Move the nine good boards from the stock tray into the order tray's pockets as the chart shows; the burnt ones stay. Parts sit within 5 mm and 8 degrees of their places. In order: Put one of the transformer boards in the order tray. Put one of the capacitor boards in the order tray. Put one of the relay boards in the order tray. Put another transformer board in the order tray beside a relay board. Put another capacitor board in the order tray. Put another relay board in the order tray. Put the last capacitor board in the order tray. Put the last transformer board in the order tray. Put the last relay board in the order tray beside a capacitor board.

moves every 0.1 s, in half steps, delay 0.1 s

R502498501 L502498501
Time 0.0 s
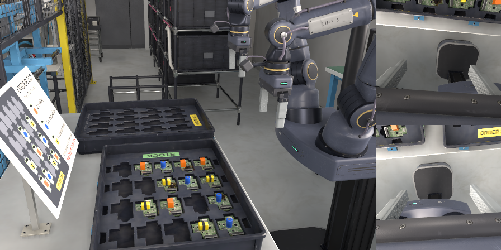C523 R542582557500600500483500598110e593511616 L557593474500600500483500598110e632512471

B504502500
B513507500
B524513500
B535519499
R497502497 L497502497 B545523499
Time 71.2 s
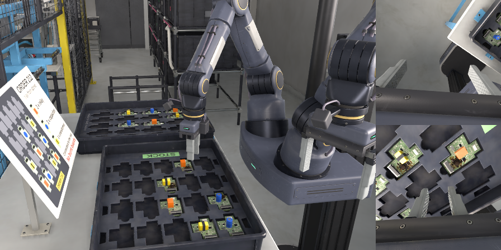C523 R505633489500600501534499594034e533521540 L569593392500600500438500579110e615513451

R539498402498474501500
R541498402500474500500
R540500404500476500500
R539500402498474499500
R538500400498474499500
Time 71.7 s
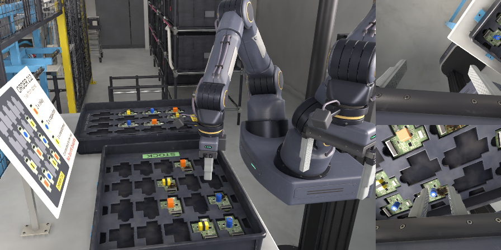C523 R515633461500600501510499599034e535529522 L569593392500600500438500579110e615513451

R540502400498474501500
R537508409498476501500
R531514425498480501500
R522518449498486501500
R511518476498492501500
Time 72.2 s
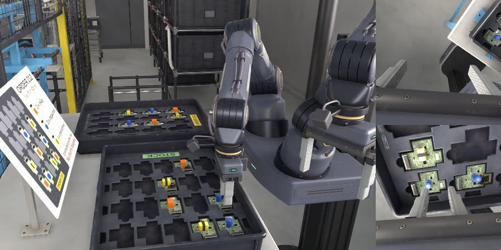C523 R525635435500600500487500599034e539543505 L569593392500600500438500579110e615513451

R504512493500496500500
R502502499500498500500
hold
R501498502
R501502502
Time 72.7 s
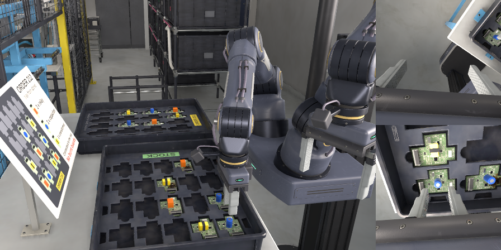C523 R527637431500600500483500599034e540547502 L569593392500600501438500579110e615513451

R501516502
R501532502
R501540502
R501538502
R502530501
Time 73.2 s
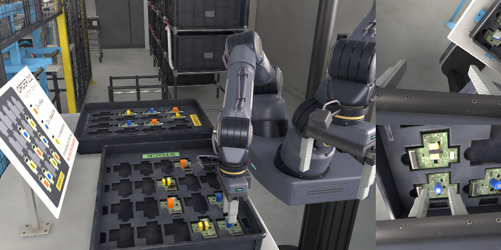C523 R527645431500600501483500599034e539550500 L569593392500600501438500579110e615513451

R502518501
R501508502
R501502502
hold
R502498501498500501475
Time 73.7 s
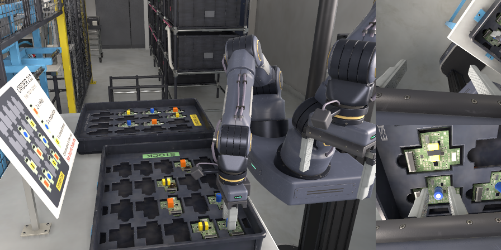C523 R527649431500600500483500599034e539552499 L569593392500600501438500579110e615513451

hold
R501498502500500500500
R501498504
hold
hold
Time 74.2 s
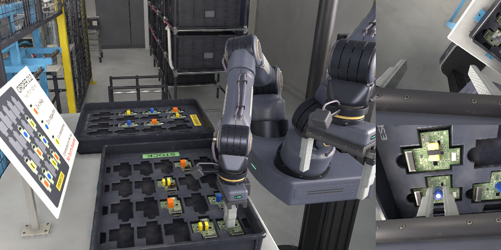C523 R527649431500600500483500599016e539552499 L569593392500600501438500579110e615513451

hold
R501498502500500500494
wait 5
R501498504
hold
hold
hold
R501486502
R501470502500502500500
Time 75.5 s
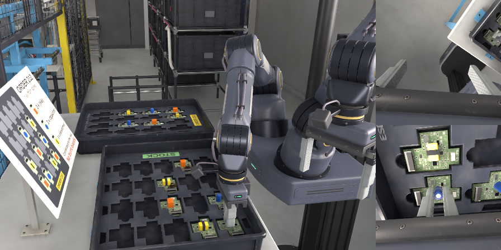C523 R527648432500600500483500599015e539552499 L569593392500600501438500579110e615513451

R500446508500508500500
R498426520500516500500
R491424547500522500500e498440547
R487438575500526500500e492432563
R481464594500526500500
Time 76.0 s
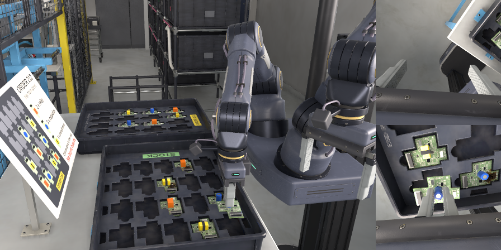C523 R525634436500600500494500600015e539541506 L569593392500600501438500579110e615513451

R477484603500528500500
R479496603502528499500
R478498607502528499500
R477498608500528500500
R478498605500528500500
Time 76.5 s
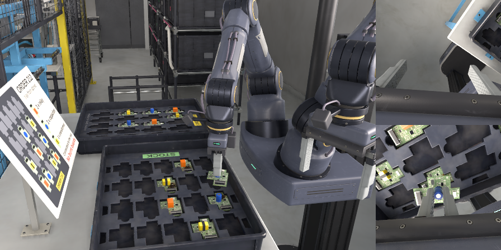C523 R520629464500600500520500598015e538526526 L569593392500600501438500579110e615514451

R480500605502526499500
R478500607502526499500
R478498605500528500500
R478498605501528502500
R478498605502526501500
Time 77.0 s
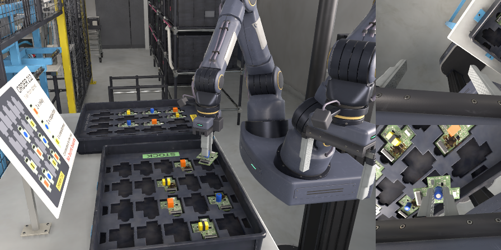C523 R513629493500600499546501589015e539517544 L569593392500600501438500579110e615514451

R478498605502528499500
R480498605500528500500
R478500607500528500500
R478500607500528500500
R478498605502528499500
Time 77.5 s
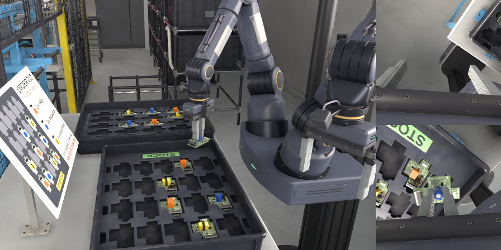C523 R507629521500600499567500574015e542513562 L569593392500600501438500579110e615514451

R477498603502526499500
R478500605500526500500
R478500605501528502500
R478498605502528501500
R478498605502526499500
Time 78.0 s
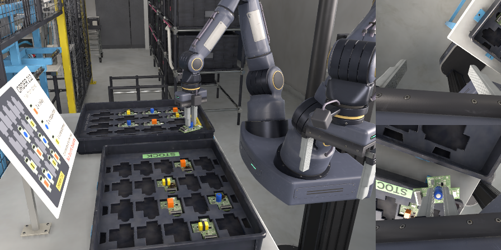C523 R501629550500600499585500553015e546512577 L569593392500600501438500579110e615514451

R477500603500526500500
R477504601500528500500
R479510601502528499500
R480522592502526501500
R484532576501522502500
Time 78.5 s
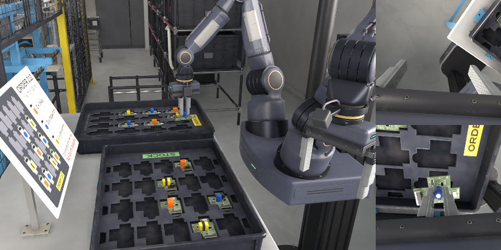C523 R495630579501600499595500530015e547513584 L569593392500600501438500579110e615514451

R491532545500516500500
R498526520500510500500
R501514504
R502504499
hold
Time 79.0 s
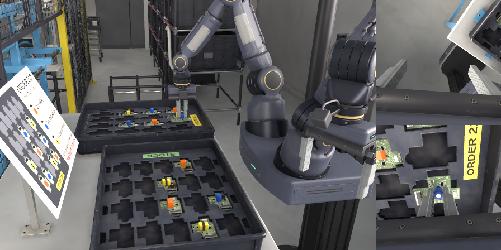C523 R493637590500600500599500517015e539516585 L569593392500600501438500579110e615514451

hold
hold
hold
R501498498
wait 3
R501518502
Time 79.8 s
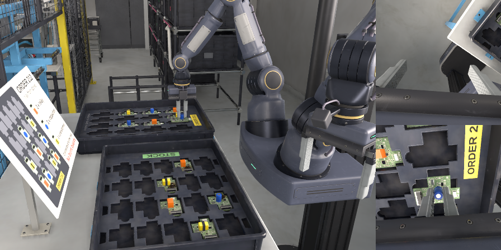C523 R493637590500600500599500517015e539516584 L569593392500600500438500579110e615514451

R501536504
R501542504
R501538502
R502530499
R502520499501500502519
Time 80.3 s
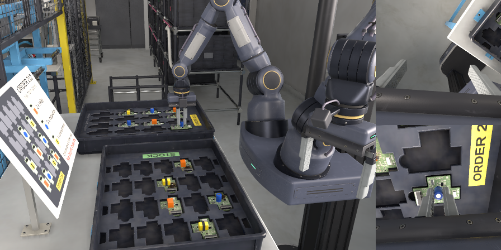C523 R493647590500600500599500517015e531519584 L569593392500600501438500579110e615514451

R500508500
hold
R501500502500500500500
hold
hold
hold
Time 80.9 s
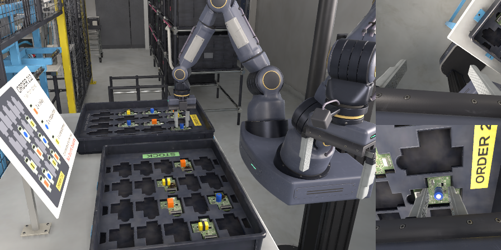C523 R493649590500600500599500517034e529521584 L569593392500600500438500579110e615514451

R502486499
R501468498500498500500
R504444486500490500500
R505430469500480500500
R510440436500474500500
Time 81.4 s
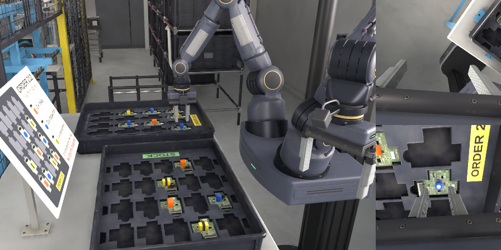C523 R493640588500600500597500522034e535518583 L569593392500600500438500579110e615514451

R512462410500472500500
R513480393500470500500
R512494390500472500500
R513500391499472498500
R514500389499470498500
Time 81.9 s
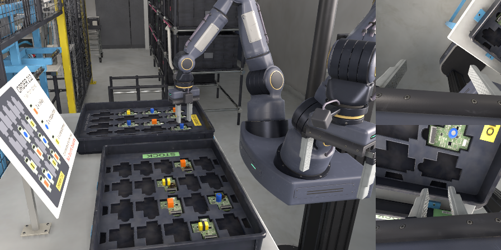C523 R496633562500600500588500547034e543513578 L569593392500600500438500579110e615514451

R514500389500470500500
R515500391498470501500
R515500391498470501500e481506453
R513498391498472501500
R513498393498472501500
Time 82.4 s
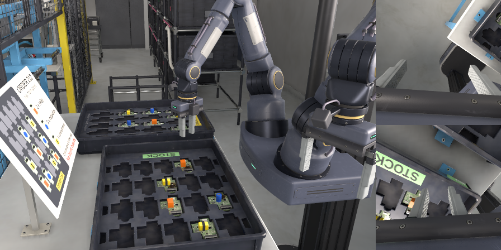C523 R499633531500600501571500570034e538514564 L569593392500600500438500579110e615514451

R513500391500470500500
R513500393499470498500
R513498391498472499500
R513498393498472501500
R513500393498470501500
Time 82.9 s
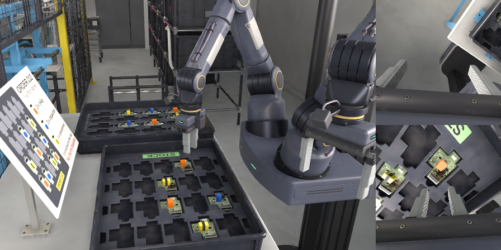C523 R502633500500600500549499587034e534518547 L569593392500600500438500579110e615514451

R513500391498470501500
R513498393500472500500
R513498393500472500500
R513500393498472501500
R513500391498470501500
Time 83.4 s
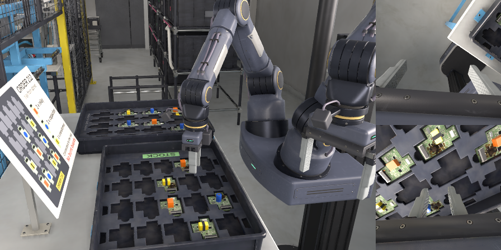C523 R505633470500600501523499597034e532527529 L569593392500600500438500579110e615514451

R511498394498470501500
R515500391498470501500
R513502393498472501500
R513508400498472501500
R512514415498476501500
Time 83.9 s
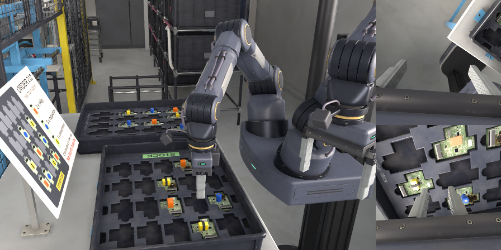C523 R508633439500600500495500600034e532543510 L569593392500600500438500579110e615514451

R506518446498484501500
R504518472498490501500
R501510489
hold
R501498502
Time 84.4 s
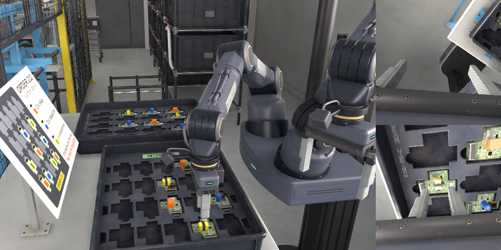C523 R509638428500600500483500599034e533556500 L569593392500600501438500579110e615514451

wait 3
R501498504
hold
R501496504
hold
hold
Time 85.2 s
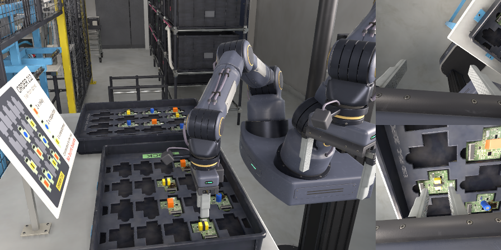C523 R509637429500600500483500599034e533556500 L569593392500600501438500579110e615514451

hold
R505518503
R507536502
R504540501
R502538501
R501530502
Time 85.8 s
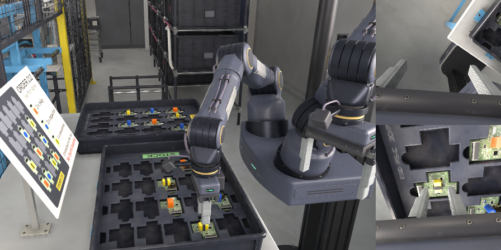C523 R510642428500600500483500599034e533558499 L569593392500600501438500579110e615514451

R501518502
R502508501
hold
hold
R501498502500500500478
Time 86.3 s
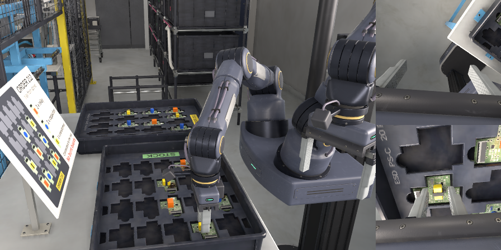C523 R510649428500600500484500599034e533561498 L569593392500600501438500579110e615514451

hold
hold
hold
hold
hold
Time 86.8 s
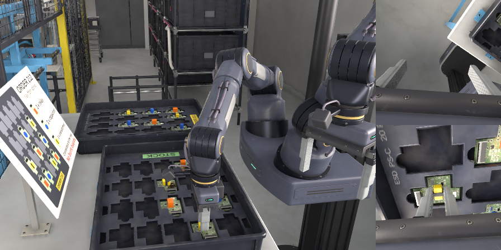C523 R510649428500600500484500599018e533561498 L569593392500600501438500579110e615514451

hold
R502498501500500500492
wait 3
R501486504
R501470504
R500446506500508500500
R496428516500516500500
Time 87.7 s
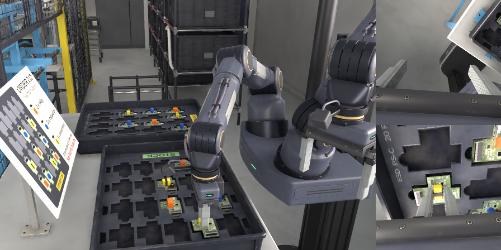C523 R510644429500600500484500599018e533559498 L569593392500600501438500579110e615514451

R490424543500522500500
R482436570500528500500e489424558
R473460590500530500500
R472480599500530500500
R472494599502530499500
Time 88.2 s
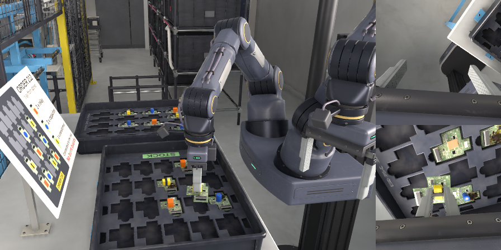C523 R505629445500600499508501600018e532542511 L569593392500600501438500579110e615513451

R471496603502530499500
R472498601500528500500
R471498603500530500500
R471498603500530500500
R470498601502530499500
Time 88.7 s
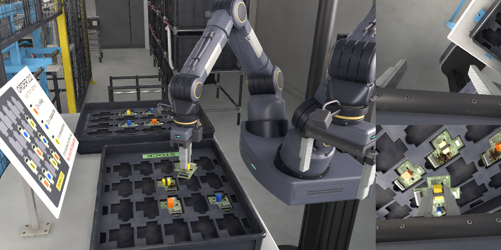C523 R497629473500600499537501593018e530528528 L569593392500600501438500579110e615513451

R470498601502530499500
R470498601500528500500
R471498603500530500500
R472498601500530500500
R473498602501530502500
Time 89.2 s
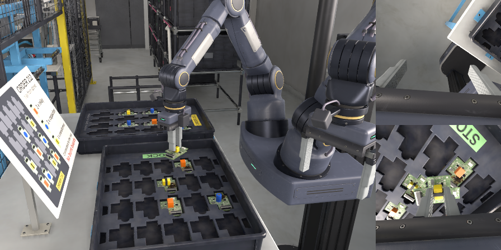C523 R489629500500600500561500579018e530521544 L569593392500600501438500579110e615513451

R471498603501530502500
R470500601502528499500
R470500601502528499500
R470498601500530500500
R471498603500530500500
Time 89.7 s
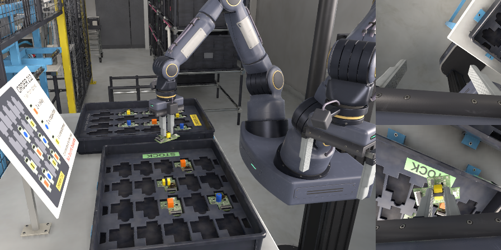C523 R480629528500600500581500559018e530518558 L569593392500600501438500579110e615513451

R472498601500530500500
R472500601500530500500
R470504601500530500500e491506540
R472510599502528499500e486510536
R475522587502526501500
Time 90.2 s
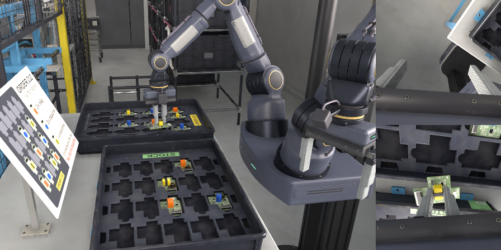C523 R472629556500600499594500533018e529518569 L569593392500600501438500579110e615514451

R480534571501524502500
R490534543500518500500
R498526520500510500500
R499514504501504502500
hold
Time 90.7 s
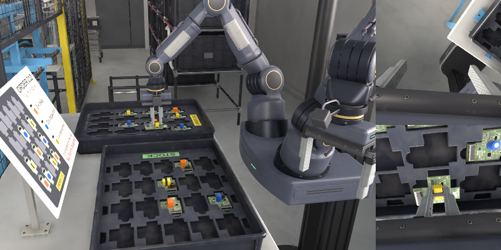C523 R469637569500600500598500517018e523522573 L568593392500600501438500579110e615514451

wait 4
R502498499
hold
hold
hold
R502518501
R502536501500502500500
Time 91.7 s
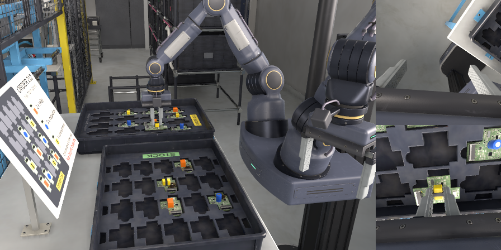C523 R469638568500600500599500517018e523523573 L569593392500600501438500579110e615514451

R501542502
R501538502
R502528501
R502518501500500500516
R502508501
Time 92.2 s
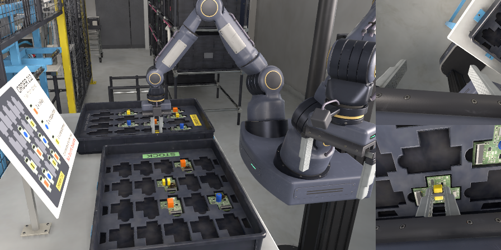C523 R469648569500600500599500516018e517527571 L568593392500600501438500579110e615514451

hold
R500500500
hold
hold
R502498501
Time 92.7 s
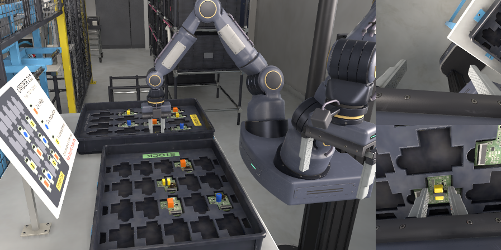C523 R468649568500600500599500516034e516528571 L569593392500600501438500579110e615514451

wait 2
R502486501
R502470499498498501500
R505448488498486501500
R506432473500474500500
R510440445502468499500
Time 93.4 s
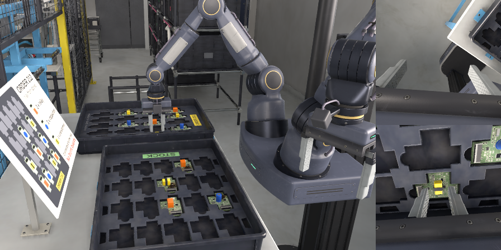C523 R469642567500600499598500521034e520525572 L569593392500600500438500579110e615514451

R516456418500464500500
R519478404500464500500
R519492400500462500500
R521498397500462500500
R519498400500462500500
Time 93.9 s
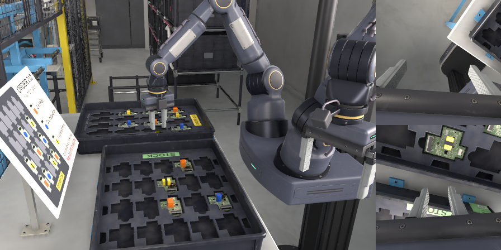C523 R472633545500600500585500552034e526520566 L569593392500600500438500579110e615514451

R521500397500462500500
R519500398498464501500
R519498398498462501500
R521498397500462500500
R521500399500464500500
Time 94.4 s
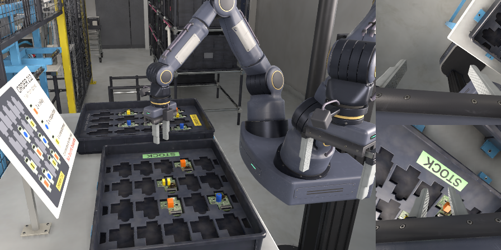C523 R477633520500600500564500576034e524523553 L569593392500600500438500579110e615514451

R521500399500462500500
R519498400498462501500
R519498400498464499500
R519498398498462501500
R519500400500462500500
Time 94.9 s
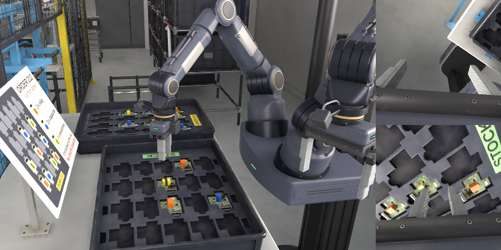C523 R482633488500600500530500595034e522529538 L569593392500600500438500579110e615514451

R519500400500462500500
R519502400498462501500
R518508409498466501500
R516514422498470501500
R511518448498478501500
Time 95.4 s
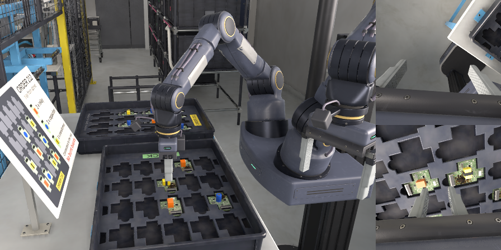C523 R487634460500600500495500600034e521540522 L569593392500600500438500579110e615514451

R506518473498486501500
R503510491
hold
R501500504500500500500
hold
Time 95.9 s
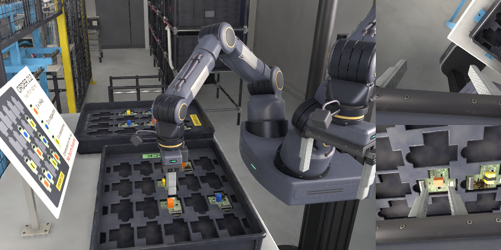C523 R488637452500600500483500599034e521546516 L569593392500600501438500579110e615514451

R501502502
R499514502
R499530502
R499540502
R501538502e488522493
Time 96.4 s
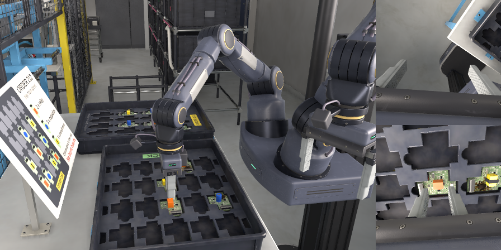C523 R488640453500600500483500599034e520548515 L569593392500600501438500579110e615514451

R501528502
R501520504
hold
hold
R502498501
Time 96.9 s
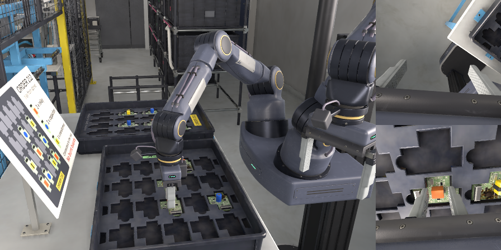C523 R488648453500600500483500599034e518551514 L569593392500600501438500579110e615514451

R502498501500500500480
hold
hold
hold
hold
hold
